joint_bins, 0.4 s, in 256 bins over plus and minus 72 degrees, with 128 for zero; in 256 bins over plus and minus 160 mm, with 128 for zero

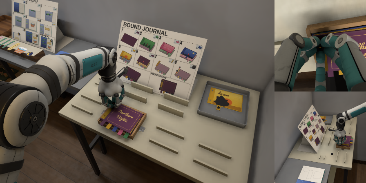R joints -37 48 69 0 63 167, 596 401 52, 0 0 -100, -65 -76 0, 14, tips 0 -15 146, 13 -4 146, 8 12 146, -8 12 146, -14 -5 146. Torso joints 579. Base. Camera 346 -121 703, 41 56 -72, 78 -62 -3

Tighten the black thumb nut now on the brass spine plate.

128 128 128 128 128 96 26 128 122 130 133 126 130 129 134 130 128 135 131 123 126 130 128 128 128 128
